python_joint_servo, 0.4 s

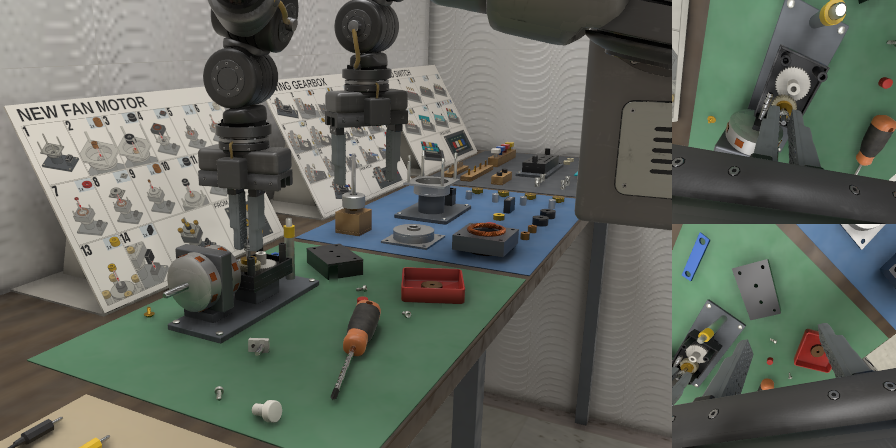R joints 112 21 -112 115 -69 13 42, 471 -150 152, 0 0 -100, -64 -77 0, 72. L joints 103 1 -115 81 -67 16 88, 552 39 92, 0 0 -100, -99 -13 0, 11. Torso joints 747. Base. Camera 57 739 345, 45 -85 -26, -89 -46 -1
right.servo_j([1.959, 0.368, -1.954, 2.002, -1.206, 0.228, 0.727])
right.gripper.move(0.072)
left.servo_j([1.790, 0.014, -2.006, 1.418, -1.178, 0.280, 1.542])
left.gripper.move(0.011)
torso.move(0.747)
base.move(0.000, 0.000, 0.000)

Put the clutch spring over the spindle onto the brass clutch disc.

left.servo_j([1.770, 0.013, -2.012, 1.414, -1.169, 0.263, 1.542])
left.gripper.move(0.009)
